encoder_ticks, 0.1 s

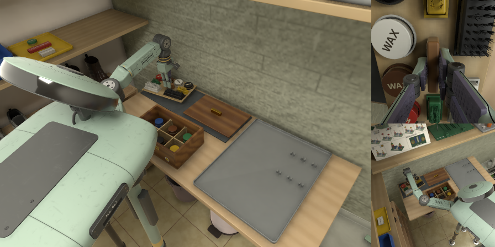R joints -48 105 84 64 79 102 79, 831 153 82, 0 0 -100, -99 13 0, 13. Torso joints 593. Base. Camera -162 -470 864, 64 35 -69, 41 -91 -8
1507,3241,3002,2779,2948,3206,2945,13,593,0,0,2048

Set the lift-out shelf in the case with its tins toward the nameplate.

1480,3266,2986,2816,2922,3222,2816,6,594,0,0,2048
